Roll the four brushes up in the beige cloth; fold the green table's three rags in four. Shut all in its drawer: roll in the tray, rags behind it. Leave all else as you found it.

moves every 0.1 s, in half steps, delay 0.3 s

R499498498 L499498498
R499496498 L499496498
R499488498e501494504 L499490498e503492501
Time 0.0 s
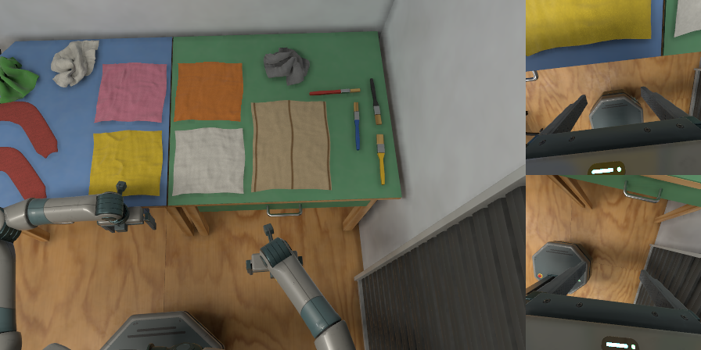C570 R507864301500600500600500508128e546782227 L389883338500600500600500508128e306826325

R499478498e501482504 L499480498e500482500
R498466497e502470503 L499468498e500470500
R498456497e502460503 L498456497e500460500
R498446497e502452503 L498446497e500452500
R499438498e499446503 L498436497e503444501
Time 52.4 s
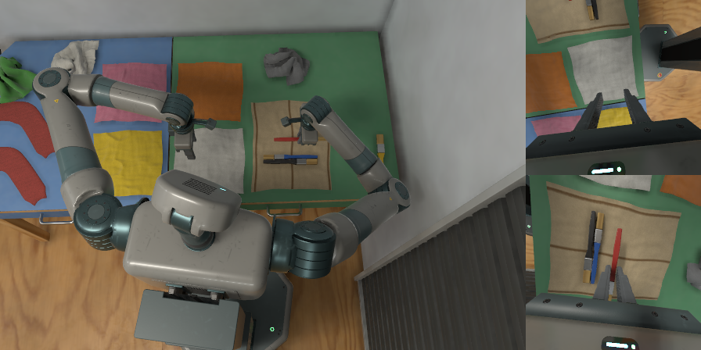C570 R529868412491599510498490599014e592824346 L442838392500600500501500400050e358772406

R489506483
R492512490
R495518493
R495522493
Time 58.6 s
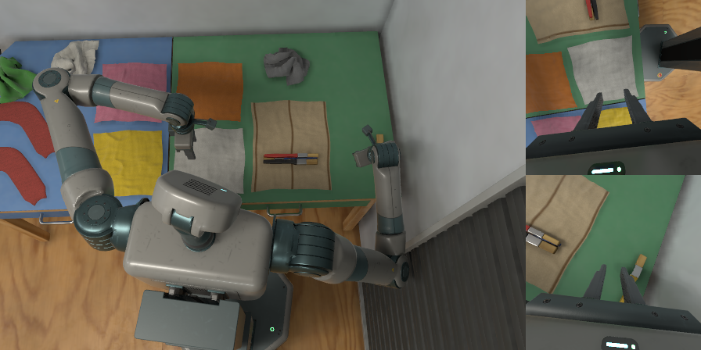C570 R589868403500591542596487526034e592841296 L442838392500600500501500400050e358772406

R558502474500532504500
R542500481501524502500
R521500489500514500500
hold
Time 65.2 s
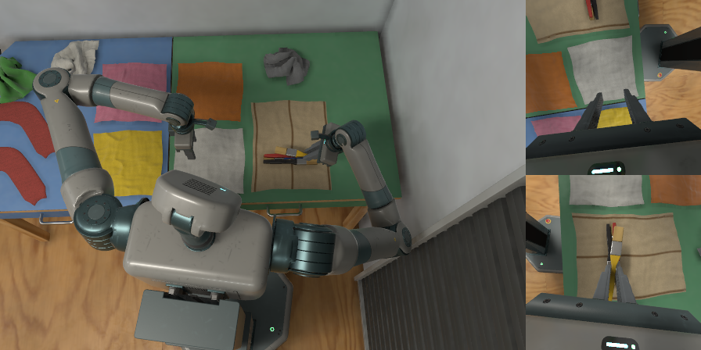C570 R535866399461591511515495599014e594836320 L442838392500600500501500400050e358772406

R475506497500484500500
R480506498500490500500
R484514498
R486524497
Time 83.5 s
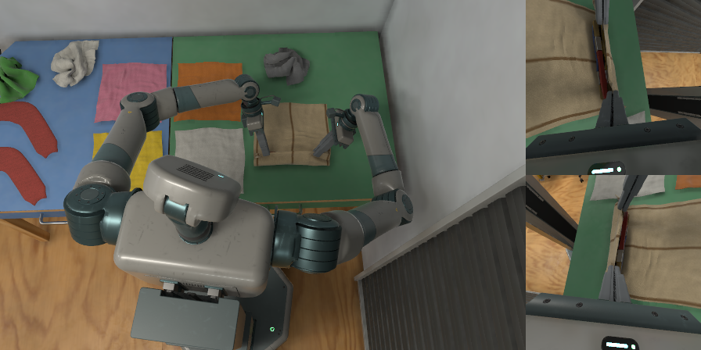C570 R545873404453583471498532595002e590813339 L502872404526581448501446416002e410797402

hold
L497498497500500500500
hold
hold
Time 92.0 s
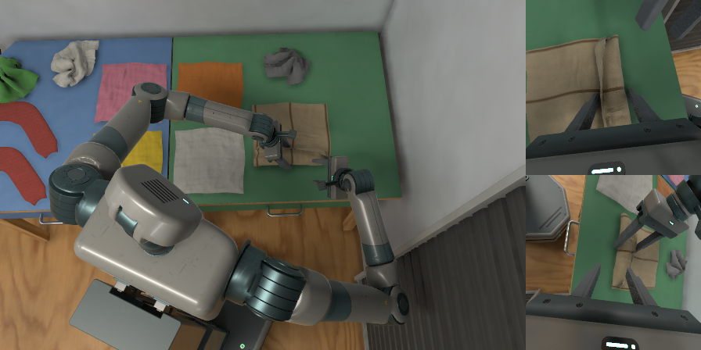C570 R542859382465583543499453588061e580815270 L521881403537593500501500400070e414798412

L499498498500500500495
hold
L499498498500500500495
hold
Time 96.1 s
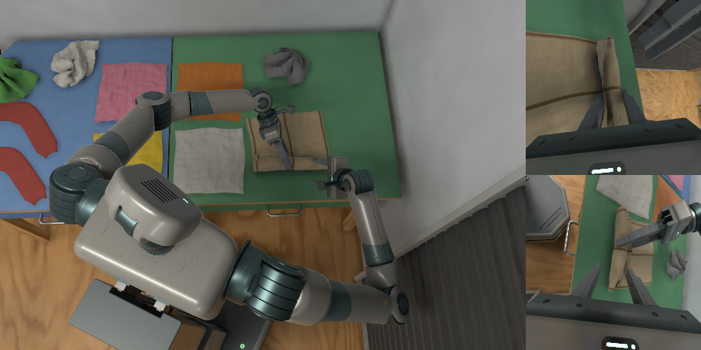C570 R542859382465583543499453588061e580815270 L521876394539572443501438422042e417803407

L497492484469500500500
L497492484470500499500
L497492481470500499500
L499492483470500499500
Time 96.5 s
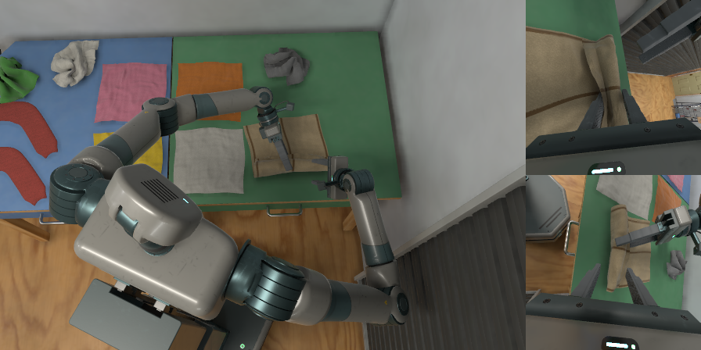C570 R542859382465583543499453588061e580815270 L521875391539561431501425434042e422806403

L497492484470500499500
L498494488479500500500
hold
L496496495
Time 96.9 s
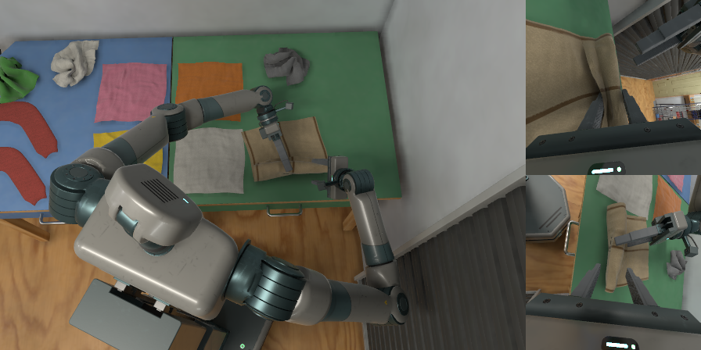C570 R542859382465583543499453588061e580815270 L522874389539548421501414449042e430807399

hold
hold
hold
hold
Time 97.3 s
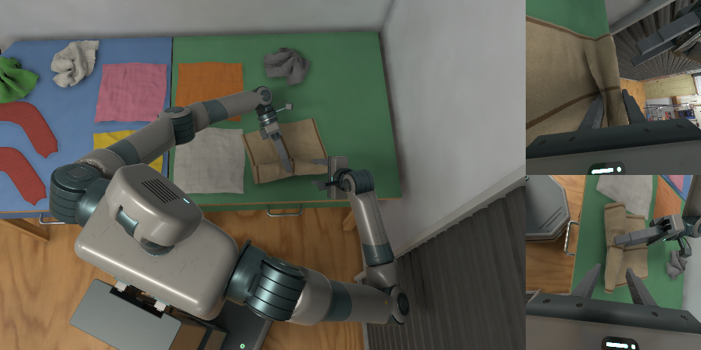C570 R542859382465583543499453588061e580815270 L522874388539544419501412453042e433807398

hold
L497496497
hold
hold
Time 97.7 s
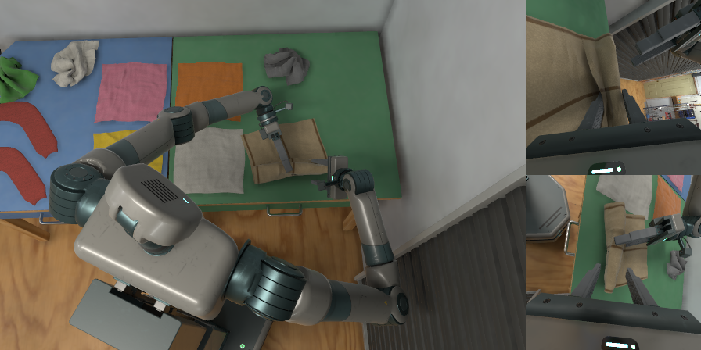C570 R542859382465583543499453588061e580815270 L521874388539544419501412453042e433807398

hold
R489516509
R481534518500500500497
R475546526
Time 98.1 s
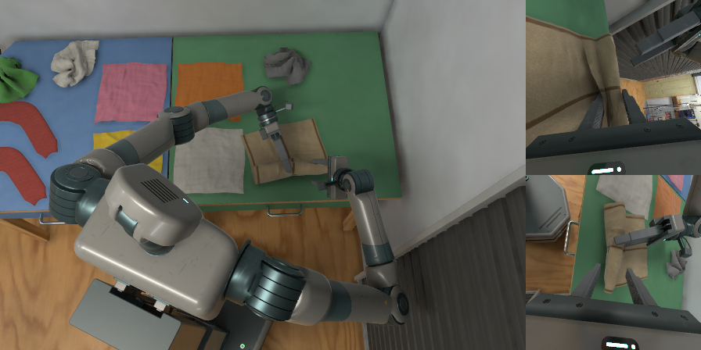C570 R542859382465583543499453588061e580815270 L522874388539544419501412453042e433807398

R475546526
R478542524
R478540521e470526520
R483536520
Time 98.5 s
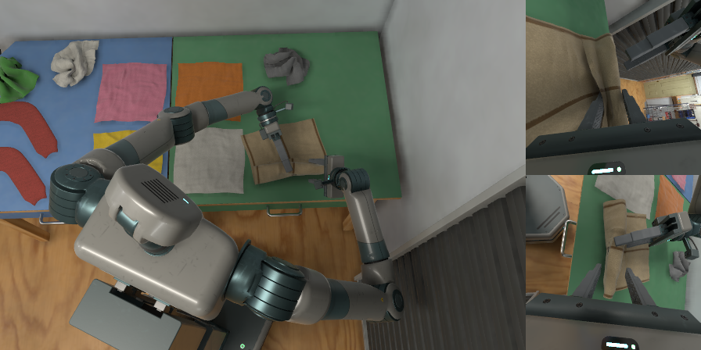C570 R539866386465583543499453588058e577818273 L522874388539544419501412453042e433807398

R483534517
R484530516
R486526514
R489516509
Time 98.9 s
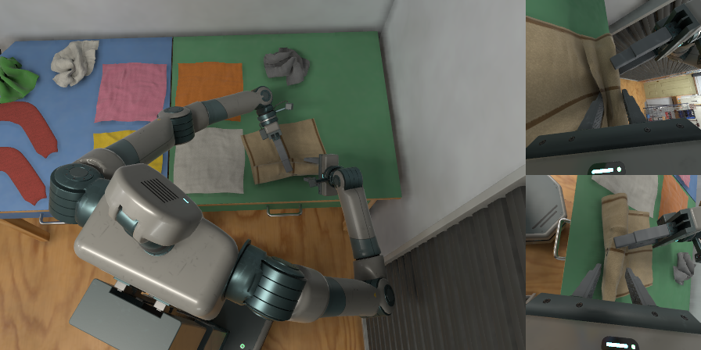C570 R536873389465583543499453588058e572822276 L522874388539544419501412453042e433807398

hold
hold
hold
R499498498502500499495
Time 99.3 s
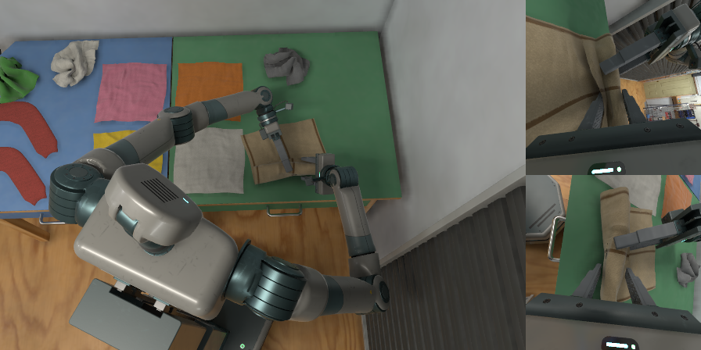C570 R535876391465583543499453588058e570824278 L522874388539544419501412453042e433807398

hold
hold
hold
hold
R496498498500500500495
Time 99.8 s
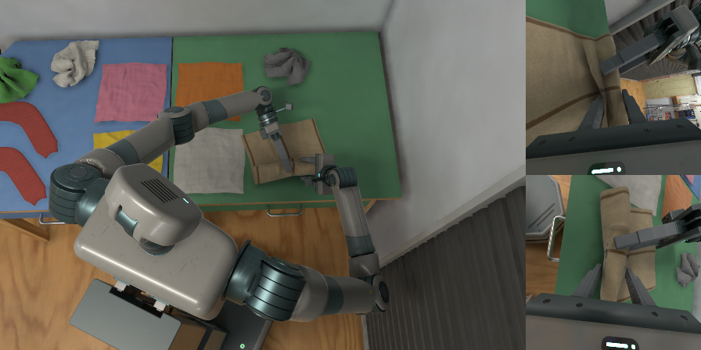C570 R535876391465583544499453588058e570824277 L522874388539544419501412453042e433807398

hold
R497496500500500500495
R497496500
R497496500500500500495
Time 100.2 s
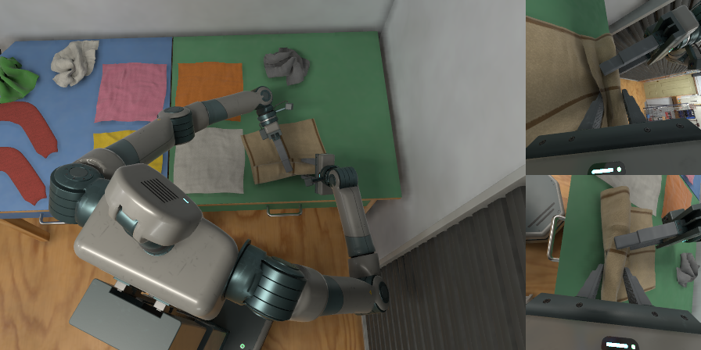C570 R535876391465583544499453588048e570824277 L522874388539544419501412453042e433807398

hold
R497498500500500500495
hold
R499498498500500500495
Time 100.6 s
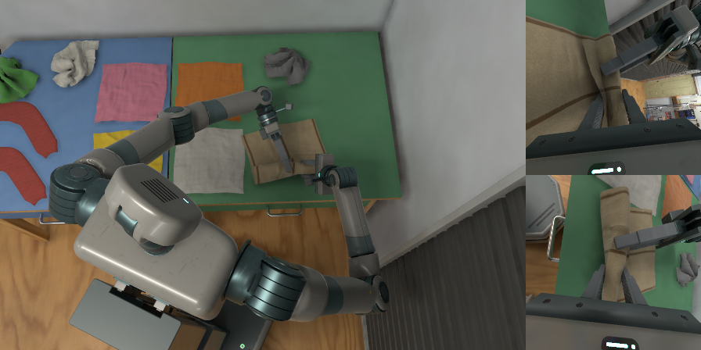C570 R535876391465583544499453588038e570824277 L522874388539544419501412453042e433807398

hold
R499498498500500500495
hold
hold
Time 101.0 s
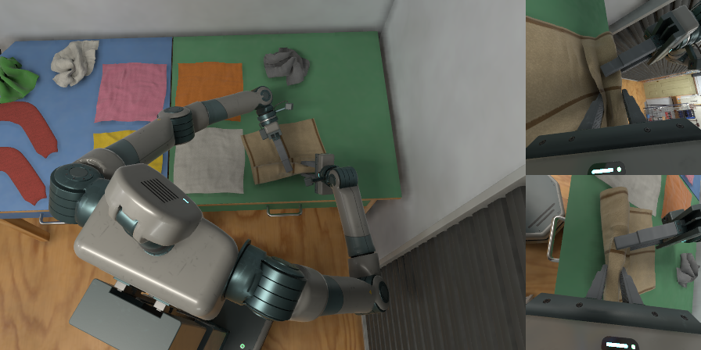C570 R535876391465583544499453588029e570824277 L522874388539544419501412453042e433807397

hold
R497498500500502500495
hold
R497496503
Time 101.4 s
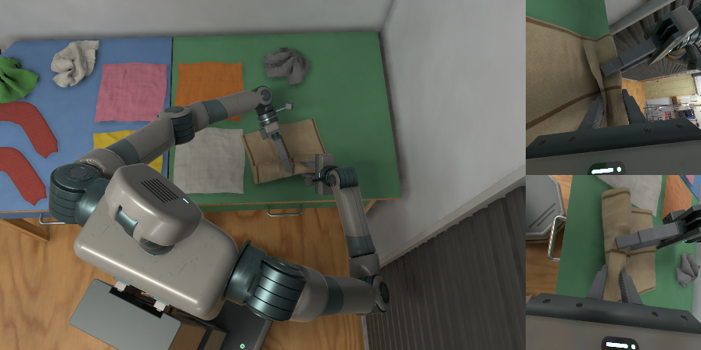C570 R535876391465583543498453588028e570823277 L521874388539544419501412453042e433807398

R497496505
hold
hold
hold
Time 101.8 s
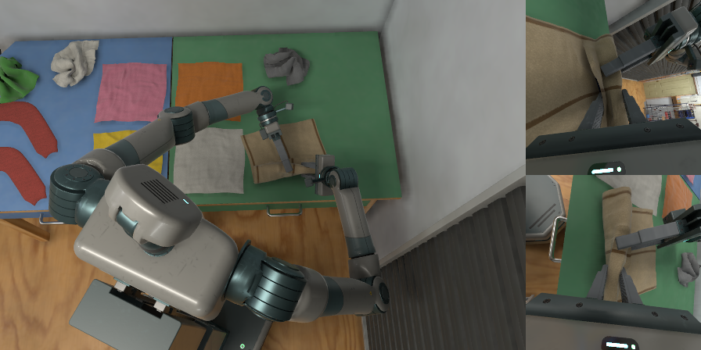C570 R535876390465583543499453589027e570824277 L522874388539544419501412453042e433807398

hold
Le512506490
Le514512483
Le518516477
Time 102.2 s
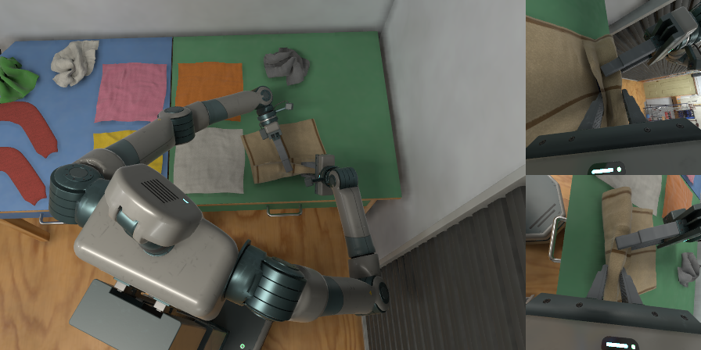C570 R535877391465583543499454589027e570824277 L521874388539544419501412453042e433807398

L497498497e515518477
Le516518476
Le518518475
Le518516477
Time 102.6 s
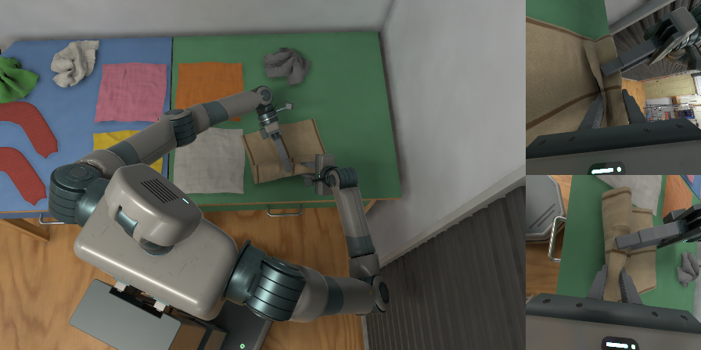C570 R535876391465583543499454589027e570823277 L522874388539544419501412453042e434809395

Le519512479
Le521514475
Le524510475
hold
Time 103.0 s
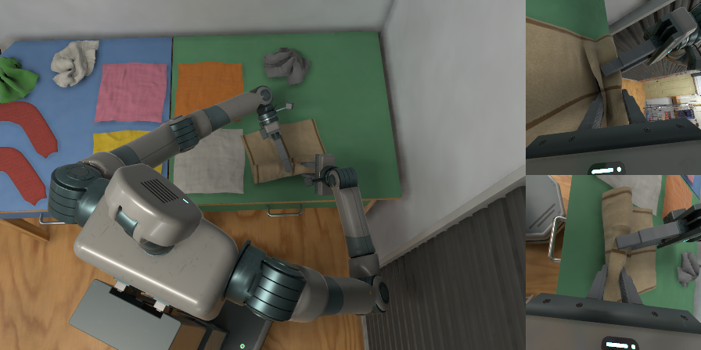C570 R535876391465583543499454589027e570824277 L522874388538544419501412453042e436812391

hold
hold
hold
hold
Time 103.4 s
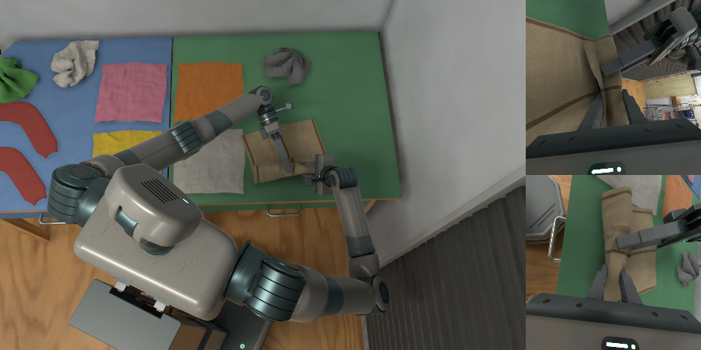C570 R535877391465583543499454589027e570824277 L522874388538544419501412453042e438814388

L498496494499500498517
L498494494
L496490495
L489486512502500499500
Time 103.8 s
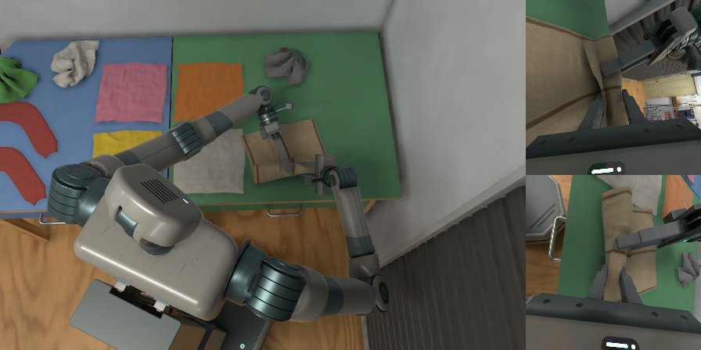C570 R535877391465583543499454589027e570824277 L522874388538544419501412453044e438814388

L482478528
R499498498500500500495 L478472542
L475470545
R499498498499500498500 L477470532503500500503
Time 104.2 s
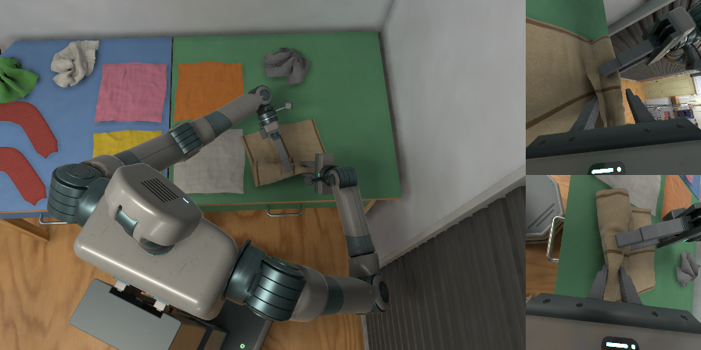C570 R534876391465583544499453588026e570824278 L521872389539543419501412453059e436814388

R499496498496500498500 L479472515507498499500
R497496497493500498500 L481474503514496498500
R497494497490500501500 L483476496522494495500
R496496495484500500500 L485476497528494493500e435548476
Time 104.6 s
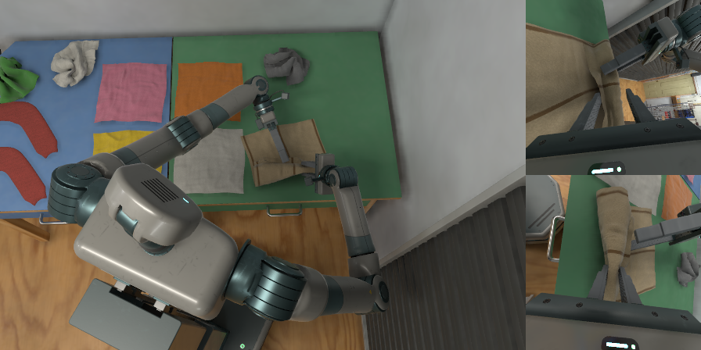C570 R535876391466584543499454589025e570823278 L517867395539545420501413451062e434813391

R497496497482500500500 L486476496533492493500
R497498497479500500500 L489478496538492492500
R499496496477500501500 L489478496540492492503
R498496494477500501500 L491480495542492491500
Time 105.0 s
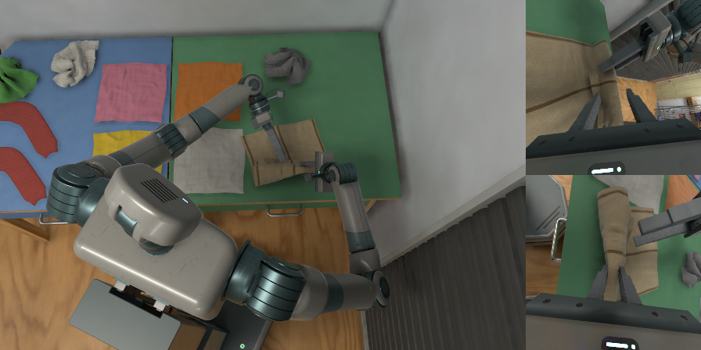C570 R534876391466586537499461592026e571823282 L515864395543555428500421439062e422821387

R498494494476500499500 L491482495543494492500
R498496494477500498500 L492486494542494494500
R498496494479500500500 L495488494540496495500
R499496496479500500500 L495492494539498496500
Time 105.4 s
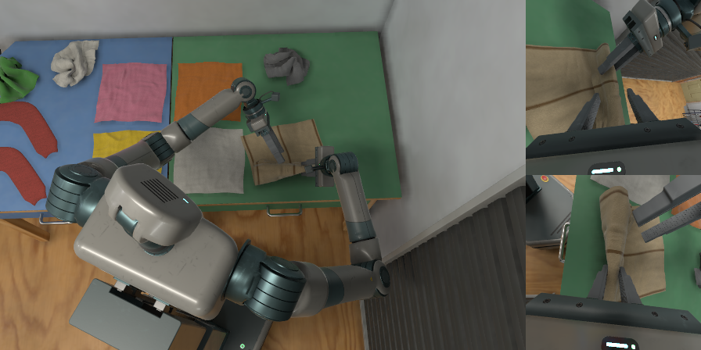C570 R535876390465590525499473596026e571821289 L514861395548569446501438422065e412827384

R497494497480500501500 L496492493538500499500
R497494497479500500500 L497496490538500499500
R499494496479500500500 L497496487538500499500
R499496496479500500500 L497496484538500499500
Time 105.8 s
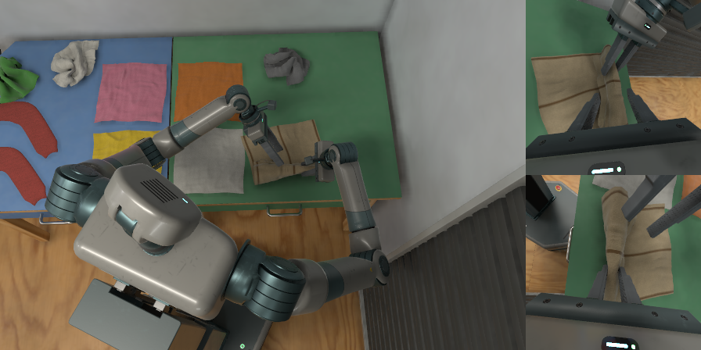C570 R535876390466593512499487599025e571820297 L513860394550579466501460408065e406829381

R499494496479500500500 L497494481540500501500
R496494495479500500500 L499496480540500501500
R499494496479500500500 L498498478540500501500
R497494497479500500500 L499498477540500501500
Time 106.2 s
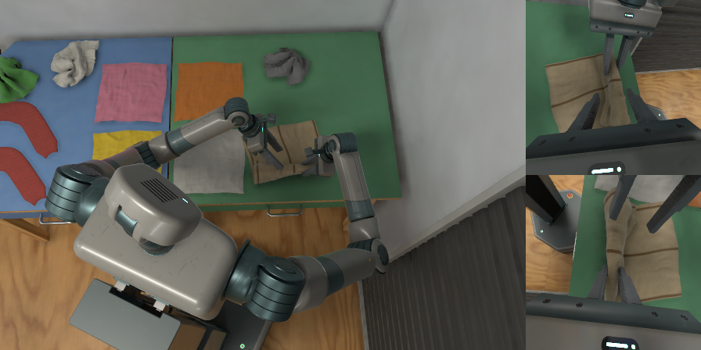C570 R535875389466594502499497600026e570818304 L513859392551585483501479402065e403831379

R497494497479500500500 L499496477540500501500
R497494497479500500500 L499496480540500501500
R497494497479500500500 L499496480540500501500
R499496496480500498500 L499498483540500501500
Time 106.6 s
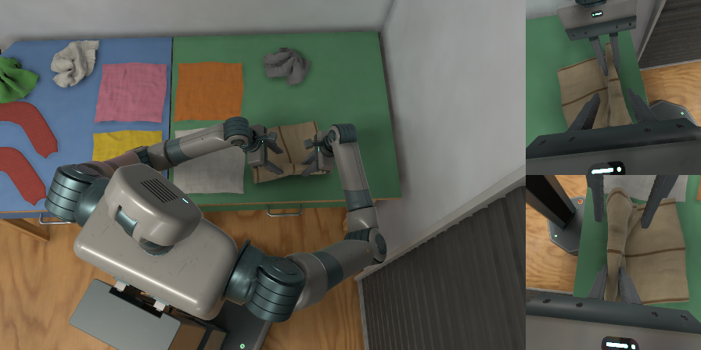C570 R535875389466594490499510600026e569816311 L513859388550587503501502400065e402833376

R499494496482500500500e492482540 L500498484538500499500
R496496495482500500500 L500498487538500499500
R499494498483500501500e499474540 L500498487537500500500
R497496497484500500500 L500500487537500500500
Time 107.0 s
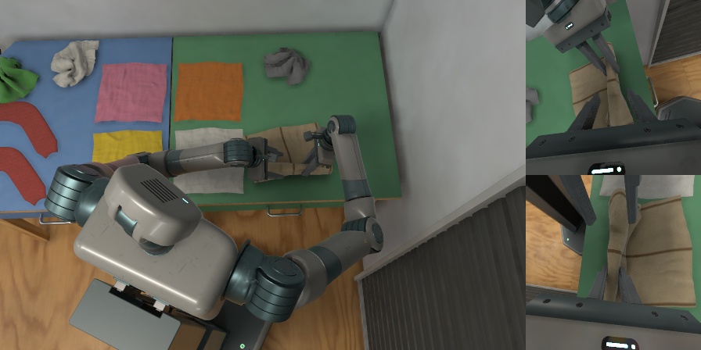C570 R535874388466592479499522598025e567814317 L513859386549584522501525403065e402835372

R500494497484500500500e501472538 L501502489536500499500
R497496497484500500500 L499506490536500499500
R499494498484500500500e498472538 L501506492534500500500
R497496497484500500500 L501510492534500500500
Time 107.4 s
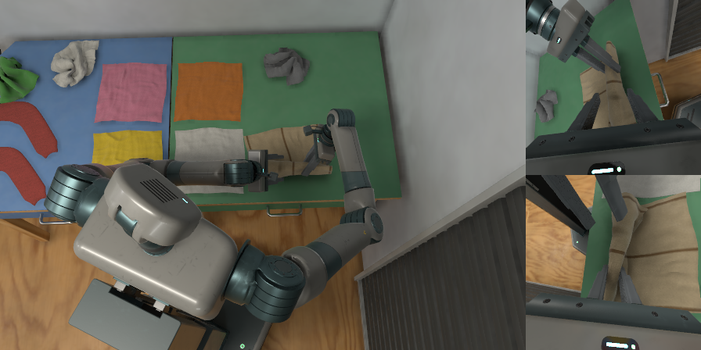C570 R535874388466589469499532595025e567810323 L514860384550576542501547412065e402837368

R500494497486500499500e497474537 L501510492534500500500
R499496496486500499500 L501512492534500500500
R497494497486500499500e493474535 L501512492534500500500
R497496497487500500500 L504512492534500500500
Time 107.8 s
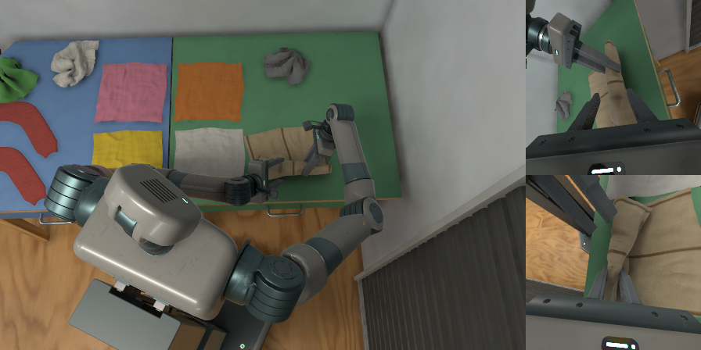C570 R535874388466586462499540592025e566807329 L514861383549568554501562421065e401839364

R499494498487500500500e491474536 L502514493534500500500
R497496497487500500500 L503514495534500500500
R499496498489500499500e490478532 L503514495531500500500
L502510496521500500500
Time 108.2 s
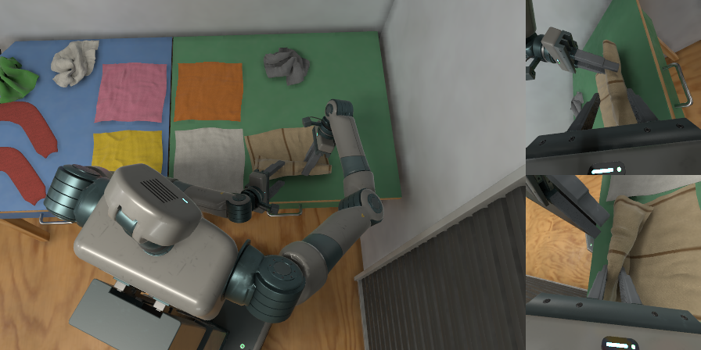C570 R534874387466583456499547588025e565803334 L515863382549556567501576435065e401840360

hold
hold
hold
R497498497498500501500
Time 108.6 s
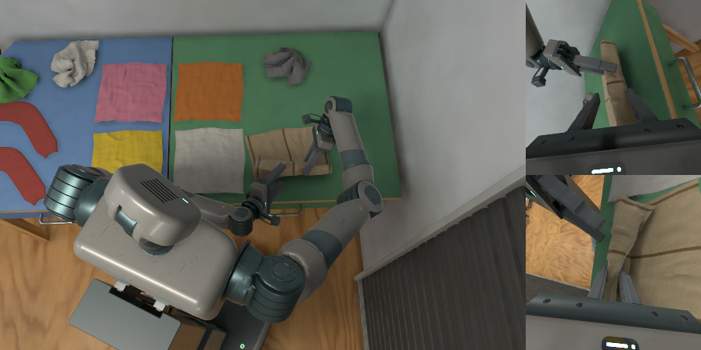C570 R535873387467581452499551586025e564800337 L516866381549546574501585447065e402841358

hold
hold
R499496498
hold
hold
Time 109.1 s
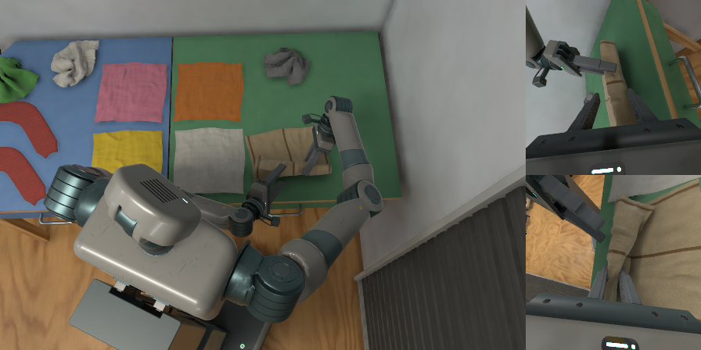C570 R534873387466580451499552586025e564800337 L515866381549546574500585447065e402841358

L497500500
R500498497
hold
hold
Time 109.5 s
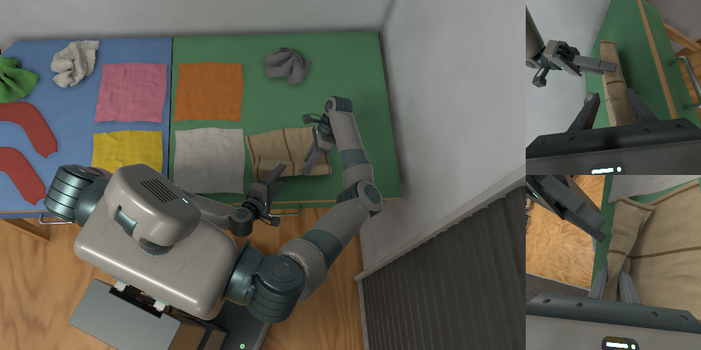C570 R535873387466580451499552586025e564800337 L515866381549546574500585447065e402841358

hold
L499498498
hold
hold
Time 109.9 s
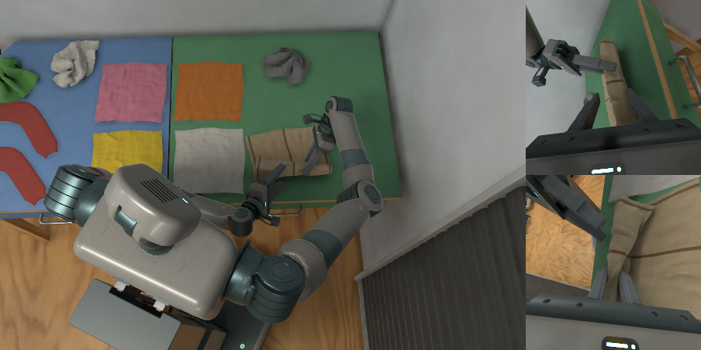C570 R535873387466580451499552586025e564800337 L515866381549546574500585447065e402841358

hold
hold
hold
hold
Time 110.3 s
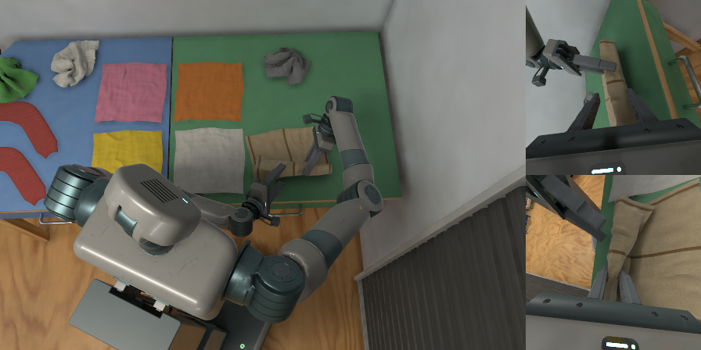C570 R535873387466580451499552586025e564800337 L515866381549546574500585447065e402841358

hold
hold
hold
hold
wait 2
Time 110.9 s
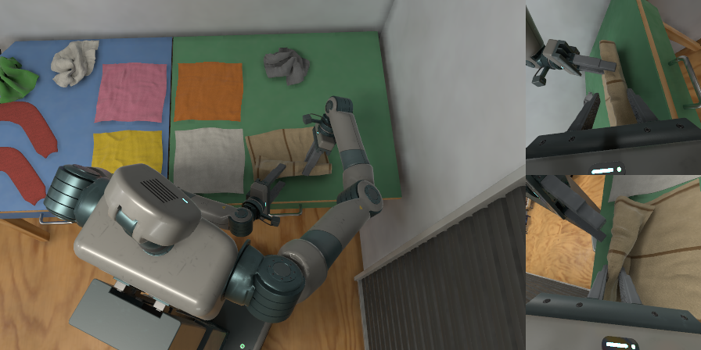C570 R535873387466580451499552586025e564800337 L515866381549546574500585447065e402841358

hold
hold
hold
hold
hold
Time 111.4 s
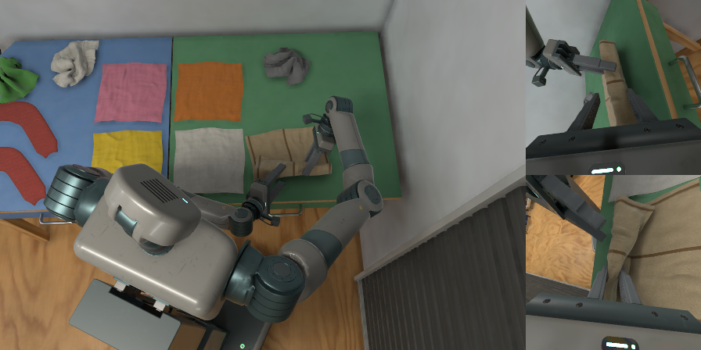C570 R535873387466580451499552586025e564800337 L515866381549546574500585447065e402841358

hold
hold
hold
hold
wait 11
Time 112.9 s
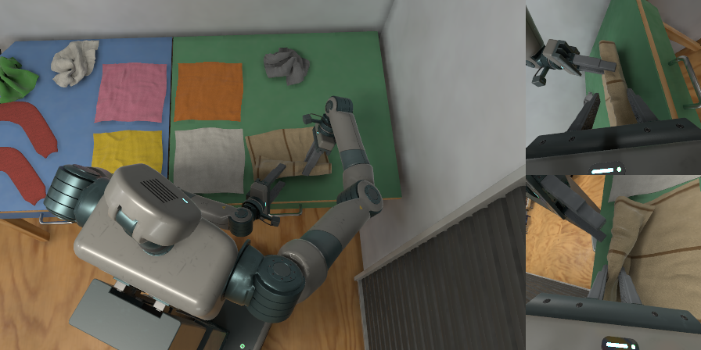C570 R535873387466580451499552586025e564800337 L515866381549546574500585447065e402841358

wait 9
R497498505506500501500 L494494499493500498503
R496498511510500499500 L489490499483500498505
R497498515513500500500 L486486499477500498500
R497500515516500500500 L486486499474500501503
R497500513513500500500 L486486499474500501500
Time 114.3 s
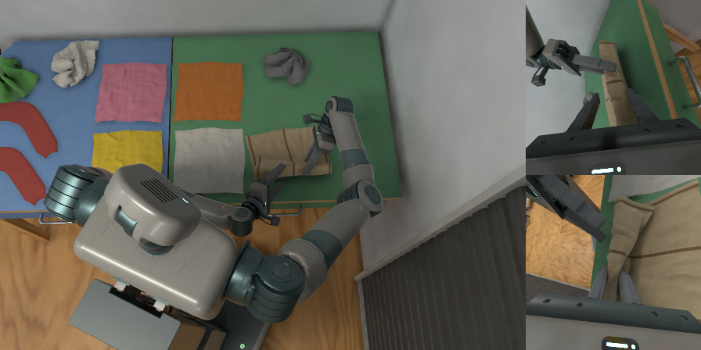C570 R535874388466582454499549587025e565801337 L515865382549550571501582442070e401841359

R499500511511500501500 L487488500473500499500
R499498508508500501500 L487488500473500499500
R499498506 L487490500473500499506
R498498504 L488490502472500500500
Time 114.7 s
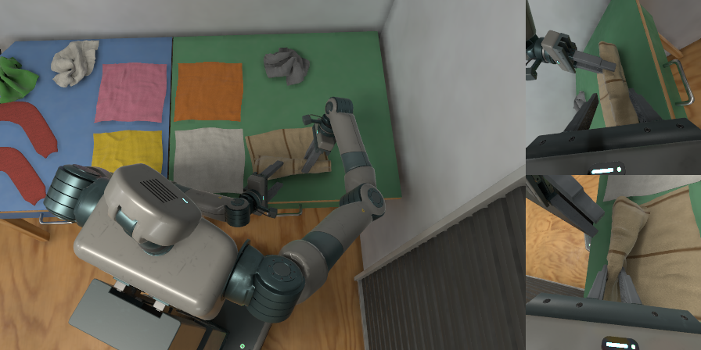C570 R535874391466585460499543590025e566801335 L513863381549560563501572430073e399841360

R498498501502500499510 L488490502470500499503
R497498500502500499504 L490490506470500499500
R497498500500500500509 L490490506470500499504
R497498500500500500500 L492492509470500499500e496486532
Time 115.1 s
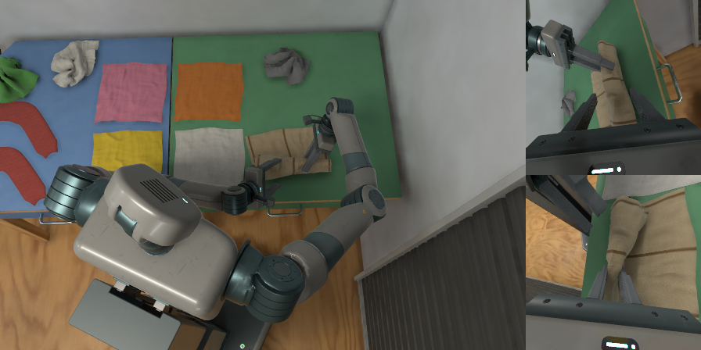C570 R535874392466586461499541591035e567801334 L511862382549569554501561421082e398840363

R497496500500500500508 L492494509470500499500
R500492503 L493498511472500500500
R502486506 L495498509472500500505
R508476509 L498500510472500500500
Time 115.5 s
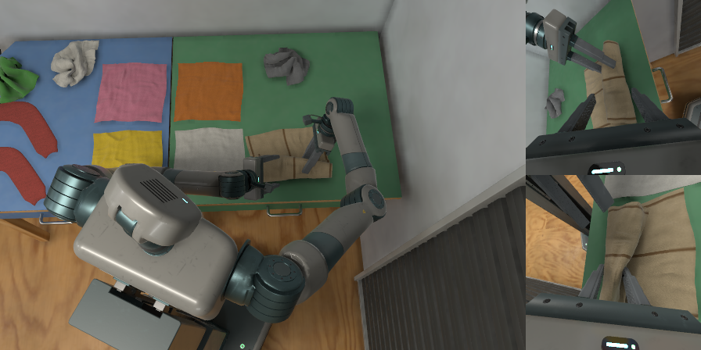C570 R535874392466586461499541591046e567801334 L510861383550576541502546411086e397838367

R511470509500500500504 L499502511473500499500
R511466507503500500500 L498502510476500499500
R513466503508500501500 L499502508479500500500
R514464501516500500500 L498500507482500500500
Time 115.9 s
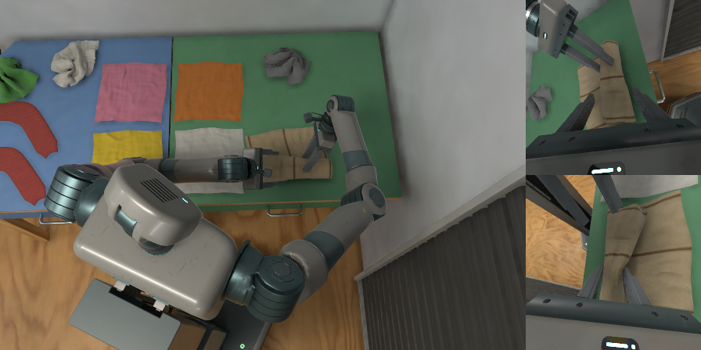C570 R536871393466586461499541591050e567799335 L510861385550582528502531405091e397836371

R516460500524500501505 L499502506482500500500
R518458500531500500500 L498502504484500500500
R518458500535500502500 L498500504487500500500
R513470500527500501500
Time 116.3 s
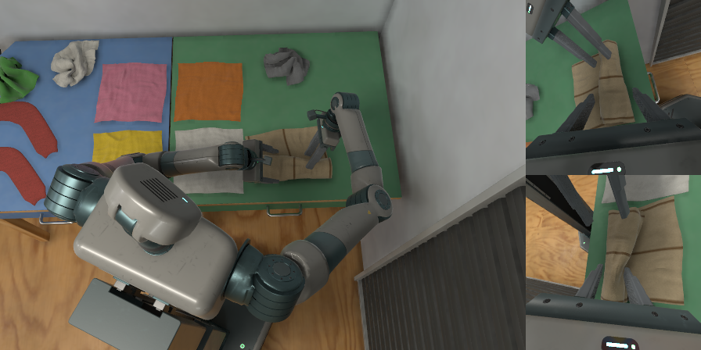C570 R539865394466589470499531595055e572798331 L510862387550585517502518402091e397835373

hold
L497500500499500498500
R497496500
L497500500
